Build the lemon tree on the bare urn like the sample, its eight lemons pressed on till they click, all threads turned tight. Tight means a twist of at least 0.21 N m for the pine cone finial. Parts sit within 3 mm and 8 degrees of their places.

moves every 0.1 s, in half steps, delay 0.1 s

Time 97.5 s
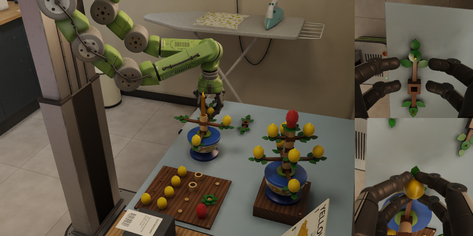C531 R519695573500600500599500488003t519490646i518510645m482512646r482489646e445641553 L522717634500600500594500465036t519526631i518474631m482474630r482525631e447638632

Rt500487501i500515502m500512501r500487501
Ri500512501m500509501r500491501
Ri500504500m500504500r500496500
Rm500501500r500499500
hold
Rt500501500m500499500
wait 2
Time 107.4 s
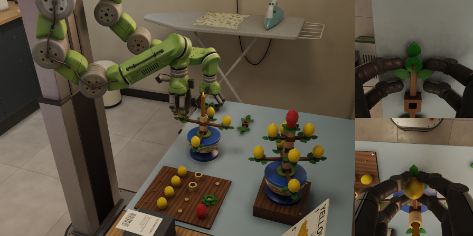C531 R491683555500600500532500595005t519490646i518511646m482510646r482490646e418641544 L523727633500600500594500465027t519522630i518479630m482478630r482521630e449640632

R497518500 Li500505500m500505500r500495500
R499516499t499504499i501494498m501493498r501506498 Lt500497500i500505500m500505500r500495500
R499518499i501494497m501493497r501507497 Lt500497500i500505500m500504500r500496500
R499520499t499505498i501493497m501492497r501507497 Lt500501500i500500501m500504500r500496500
R499516499t499506498i501492497m501491497r501508497 Li500499500m500504500r500496500
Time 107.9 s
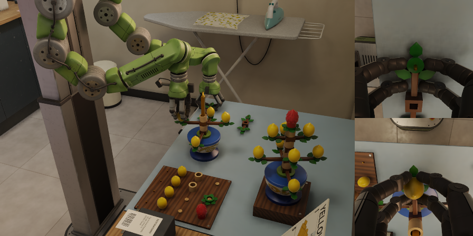C531 R490687555500600500532500595005t519490646i518511646m482510646r482491646e417644544 L522727633500600500594500465019t519519631i518484631m482486630r482514630e449640632

R500510497i501491497m501492497r501508497 Lm500504500r500500501
R500500497i501491497m501492498r501507498 Lt500496499i500505498m500503498r500497498
R500492497t498506497i501491496m501492497r501507497 Lt500490496i500513494m500509494r500489494
R500486497i501491496m501492497r501507497 Lt500486493i500519489m500516489r500483489
R500482497i501491496m501492497r501507497 Li500519489m500516490r500483489
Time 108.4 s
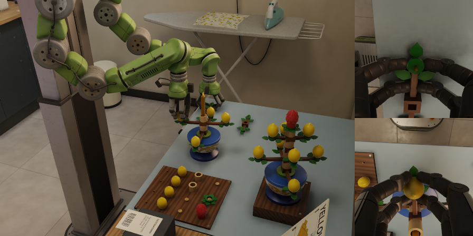C531 R490686555500600500532500595005t519490646i518511646m482510646r482491646e417644544 L522727633500600500594500465016t519517629i518486629m482489629r482511629e449641632

R500480497i501491497m501492497r501507498
R499478499t499505498i501493498m501493497r501506498
Ri501495498m501494497r501505498
R499494501t499504499i501494498m501494498r501505498
Ri501494498m501494498r501505498
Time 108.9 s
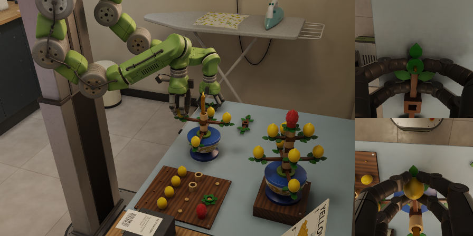C531 R491682555499600500532500595005t519490646i518512646m482510646r482490646e418642544 L522727633500600500594500465015t519517629i518486629m482489629r482511629e449640632

Ri501494498m501494498r501505498
Ri501494498m501494497r501505498
R499506499i501494498m501494497r501505498
R497512500i501494498m501494497r501505498
R499514501i501494498m501494498r501505498
R499514501t499503498i501496498m501495498r501504498
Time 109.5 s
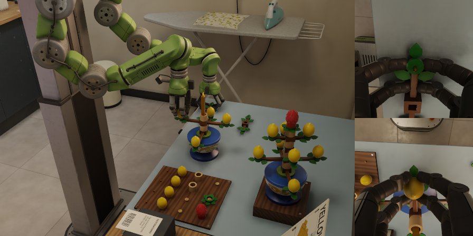C531 R491684555500600500532500595005t519490646i518512646m482510646r482490647e418642544 L522727633500600500594500465015t519517629i518486629m482489629r482511629e449640632

R499510499t500501499i500498499m500498499r500501499
Rt500499500i500501500m500501500r500499500
Rt500499500i500501500m500502500r500498500
Rt499498500i500502500m500502500r500498500
Rt499497500i500503500m500503500r500497500
Rt499493500i500507500m500507500r500492500
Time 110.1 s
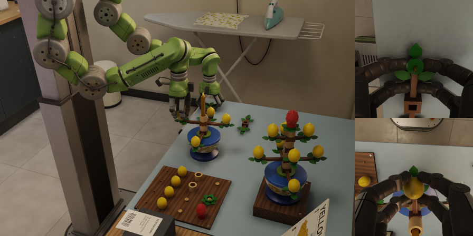C531 R491686555500600500532500595008t520489646i518513646m482511646r482489646e417643544 L522727633500600500594500465015t519516629i518486629m482489629r482511629e449640632

Rt499487500i500514500m500514500r500485500
R500500500t500490500i500515501m500514500r500489500
Rt500495500m500509500r500494500
Ri500501500m500502500
Ri500496500m500498500
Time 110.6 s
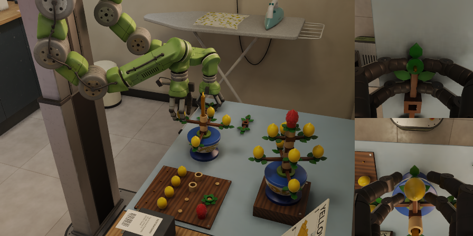C531 R491686555500600500532500595036t519476646i518528646m482526646r482476646e418643544 L522727633500600500594500465015t519516629i518486629m482489629r482511629e449640632

Ri500495500
hold
hold
R497468500 L499486499
R496436496t500497500i500503500m500503500r500497500 L497470497
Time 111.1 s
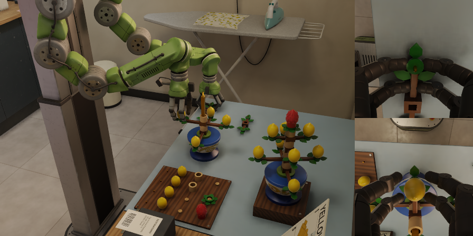C531 R491686555500600500532500595032t519476646i518524646m482524646r482476646e417643544 L522727633500600500594500465015t519516629i518486629m482489629r482511629e449640632

R489426474500506500500 L496450490
R483436447500512500500 L492436477
R477456422500518500500 L490424455
R478482405501522501500 L484420435
R489510399501524501500 L484420426
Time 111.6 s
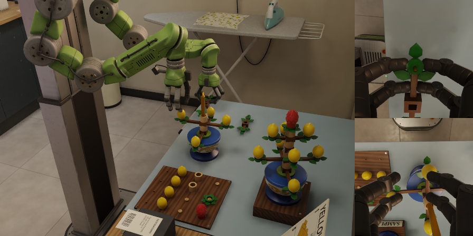C531 R488670545500600500540500592037t519473646i518527646m482527646r482473646e416635542 L521713628500600500594500465014t519516629i518486629m482489629r482511629e445637632

R505534401499524501500e503506492 L484420426499498501500e496490499
R519552410497524500500e504502493 L484420426e500494497
R527560418497524500500e519492485 L484420426e504498499
R528564423499524499500e529506481 L484420426e514480492
R528566423499524499500e533520477 L484420426e520468489
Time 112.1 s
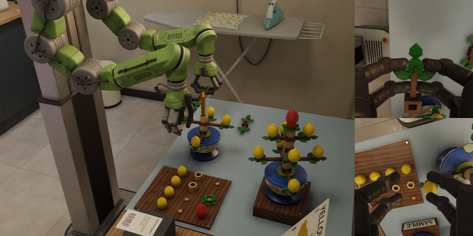C531 R490680520499600501559500581038t519473646i518527646m482527646r482473646e418634537 L517692608501600500594499466014t519516629i518486629m482489629r482511629e443634631

R528568423499524499500e536526474 L483420428e523466486
R530568424497524497500 L483420428
R530568427497522497500 L484418426499498501500
R528564431499522499500 L484418426
R521556449499516499500e523502481 L483420428e533466465
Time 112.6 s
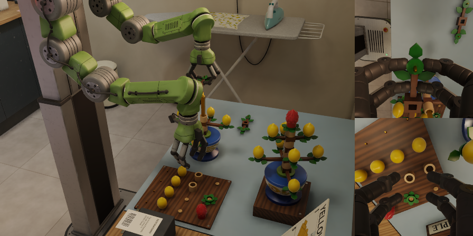C531 R498698499499600501575500566038t519473646i518527646m482527646r482473646e428639530 L513670588501600500594499467014t519516629i518486629m482489629r482511629e449625627

R512544472497508497500e517504486 L483426430e533470462
R504526490e504502496 L485458447e526488469
Re501502499 L491492467t500489494i500519488m500516491r500483490
L496504487
L497502500
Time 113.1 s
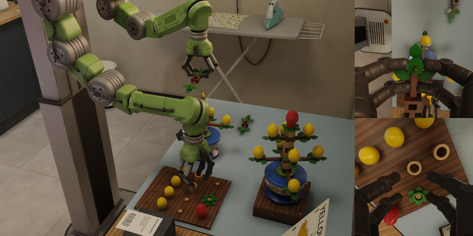C531 R501708491500600500580500560038t519473646i518527646m482527646r482473646e432639526 L509656572500600500594500467014t519516629i518486629m482489629r482511629e455620620

hold
hold
R501520501500502500500 L510502482500498500500
R501540501 L519504462500496500500
R500546500 L522506454
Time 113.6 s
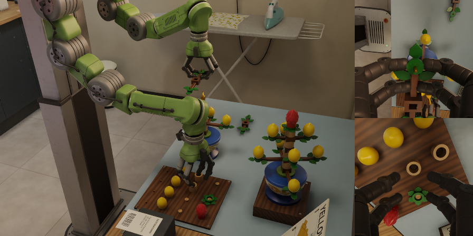C531 R501709491500600500580500559038t519473646i518527646m482527646r482473646e433640526 L510657570500600500595500468014t519516629i518486629m482490629r482511629e456621618

R500540500t500502500i500498500m500498500r500502500e503502497 L522508457497498500500e526500472
R497530503t500508500i500492500m500492500r500507500 L513516473e513502485
R497520503t500511500i500489500m500489500r500511500e500502500 L503526492e503508497
R496510504t500508500i500492500m500492500r500508500e501504499 L497532500e499506501
Rt500502499i500495499m500496499r500504499 L497534503
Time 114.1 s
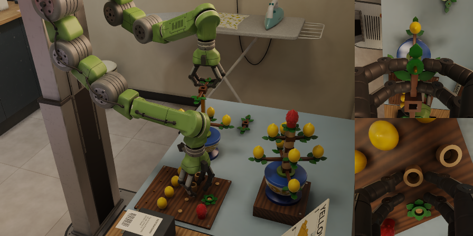C531 R501720491500600500581500559025t519480646i518521647m482521646r482479646e434641525 L515662561499600500595501470014t519516629i518486629m482490629r482511629e462622612

Rt500505497i500491496m500494497r500506497 L497550503499498499500
L500564503
Rt500508498i500489497m500494498r500506498 L500576503
Ri500490497 L500576503
L497558503494500500500
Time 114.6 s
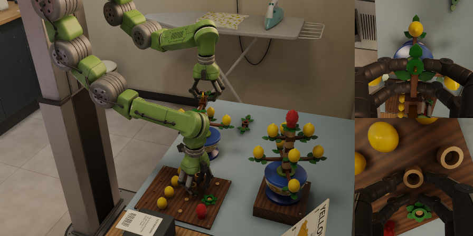C531 R501720491500600500581500559023t519480646i518519646m482512644r482488644e434641525 L515677561500600499595500470014t519516629i518486629m482490629r482511629e460629614

L497534503493500501500
L499516504494500500500
hold
hold
hold
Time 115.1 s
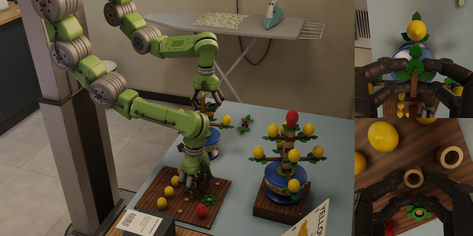C531 R501720491500600500581500559022t519481646i518519646m482510643r482490643e434641525 L515686560499600496595499470014t519516629i518486629m482490629r482511629e459634615

R500486503 Lt500494497i500510495m500508496r500491495
R500472503 Lt500500501i500501500m500501500r500499500
R500464506 Lt500501500i500499500m500499500r500501500
R500462508 Lt500501500m500499500r500501500
R503462511 Lt500502499i500499499m500498500r500502500
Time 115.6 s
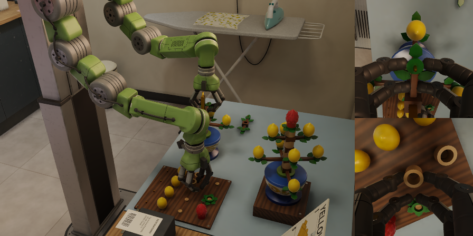C531 R501715491500600500581500559022t519481646i518519646m482510643r482490643e433641526 L515686560499600495595499470018t519518630i518484630m482489630r482512630e459634616

R503464514 Lt500502499i500498499m500498499r500502499
R505460520 Lt500509501i500491500m500488500r500512500
R507456527 Lt500509502i500490501m500486501r500514501
R508454531 Lt500506501i500492501m500488501
R506454533 L499494501
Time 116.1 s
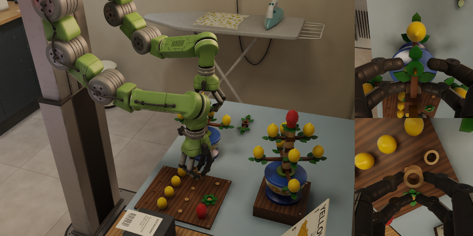C531 R503705496500600500581500559022t519481646i518519646m482510643r482490643e432639528 L515686561499600496595499470033t519526630i518477630m482479630r482522630e459634616

R506454533 L503474511
R506454533 L512456524503500500500t500503500
R505456531 L533458540507502499500t500499500
R506452533 L554476553514502497500
R510438545 L568500559517502495500
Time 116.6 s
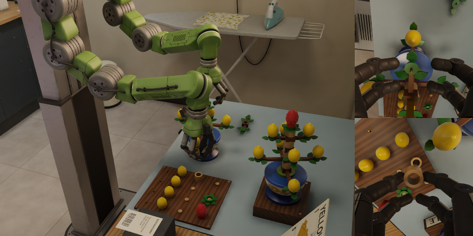C531 R505692504500600500581500559022t519481646i518519646m482510643r482490643e432637531 L518679566500600498595500469040t519529630i518473630m482473630r482527630e460630616

R517422558 L574520559517502495500
R517416567 L571540559520502495500
R516416571 L565554556523502492500
R518418574 L560564551521502490500
R518420574e527446519 L556568546520502489500
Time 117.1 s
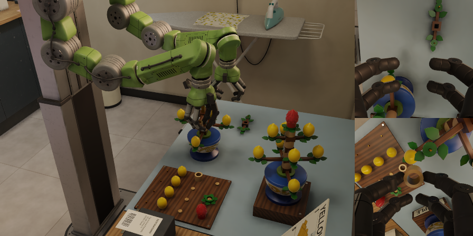C531 R509672520500600500581500559022t519481646i518519646m482510643r482490643e435629535 L538686582504599515595501468038t519527630i518473630m482473630r482527630e470629614

R518422577e522432523 L554570545519504490500e533520491
R517426575e519430523 L554572545519504490500e537520489
R513442565e518444522 L553572543519502490500
R512458550e518466516 L549566539517502492500e521504493
R505480528 L535558528511502492500e534498489
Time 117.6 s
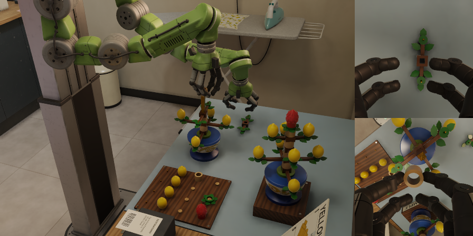C531 R514653539500600500581500559022t519481646i518519646m482510643r482490643e440613541 L554705595510594533594501466038t519527630i518473630m482473630r482527630e480633611

L520544515506502494500
L506524506
hold
R496498499
hold
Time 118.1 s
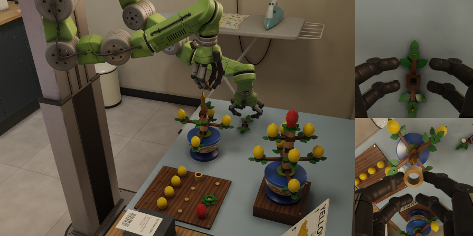C531 R515651543500600500581500559022t519481646i518519646m482510643r482490643e442612542 L559715599514591538594500465038t519527630i518473630m482473630r482527630e485632609

R499500501 L499502499
R493514507499500501500 L500524497
R486526511 L499544496501500499500t499497500i500502500m500502500r500497500
R487532507499500501500 L497544497t499492500i500508500m500508500r500492500
R493534504 L496532499t500499500i500501500m500501500r500499500
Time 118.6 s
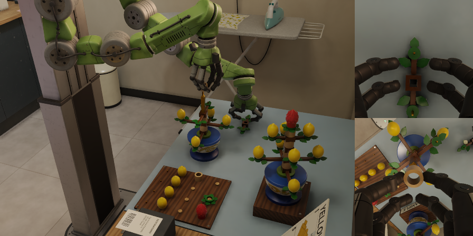C531 R514653544499600499581501559022t519481646i518519646m482510643r482490643e441614542 L559720599514591538594500465037t519526630i518474630m482473630r482527630e487632608

R496536501e497516500 L496516499t500499499i500503499m500504499r500496498
R497542500 L497504500t500499500i500503500m500503500r500496500
R497558500 Li500504501m500504501
R497572500 Lt500497501i500504501m500504501r500496501
R497560500 Lt500496500i500504500m500500501r500499500
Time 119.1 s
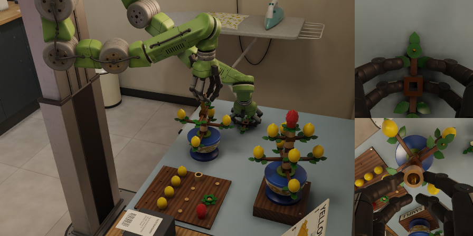C531 R514666545498600499581502559022t519481646i518519646m482510643r482490643e439621543 L559725598515591538594500465026t518522630i518480630m482479630r482520630e489632607

R497540500 Li500503500m500499500r500501500
R499518501 Lt500501499i500501499m500502499r500498499
Lt500500499i500503498m500505498r500495498
R497498500 Lt500498498i500505497m500508497r500493497
Lt500498499
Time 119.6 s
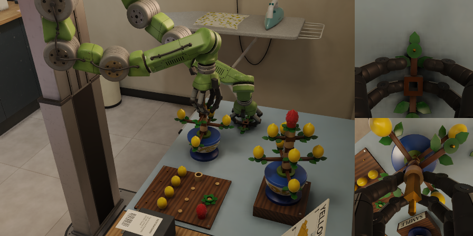C531 R514675545499600499581502559022t519481646i518519646m482510643r482490643e438626543 L559725598515591538594500465020t518519630i518484630m482480630r482519630e489632607

Li500503499m500506498
Li500501500
hold
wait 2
R497498500497500497500t500504499i500495499 L497484500
R497498500493500496500t500499500i500499500 L497472500
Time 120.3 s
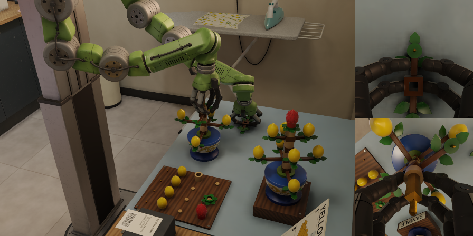C531 R514675545499600499581502559022t519481647i518519646m482510643r482490643e438626543 L559725598514591538594500465013t518517629i518488628m482481630r482519630e489632607

R496498501i500501500m500501500r500499500 L496472499
Rt500498500i500502500m500502500r500498500 L496482499500502500500
R497498500t500498500i500502500m500503500r500497500 L499488499
Rt500497499i500503499m500504500r500496500 L497490500501502501500
Rt500492500i500508500m500513502r500487502 L496488499
